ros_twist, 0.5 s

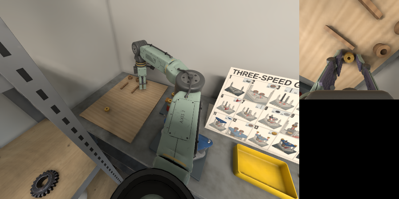R 858 88 34, 0 0 -100, 97 23 0, 37. Base. Head 3 44. Camera 238 4 492, 72 4 -69, 5 -100 0

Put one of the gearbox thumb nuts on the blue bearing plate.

twist: {linear: {x: -0.001, y: 0.000, z: -0.001}, angular: {x: 0.00, y: 0.00, z: 0.00}}
gripper: {position: 0.017}
cmd_vel: {linear: {x: 0.000, y: 0.000}, angular: {z: 0.000}}
head: {pan: 0.00, tilt: 0.00}
